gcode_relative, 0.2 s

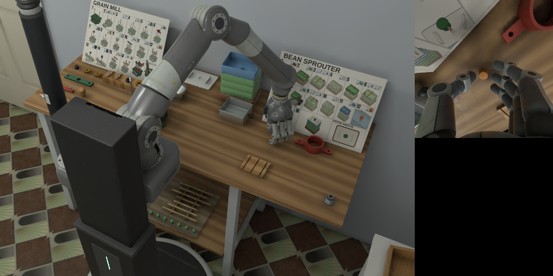R 600 -256 35, -3 -4 -100, -67 -74 5, 32, tips 0 -29 176, 30 26 178, 0 27 178, -30 27 178. Base. Camera -669 -621 1282, 63 33 -70, 48 -87 2

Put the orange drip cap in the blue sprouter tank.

G91 G1 X0.3 Y-0.1 Z-7.0 A0.0 B0.0 C0.0 S32.9
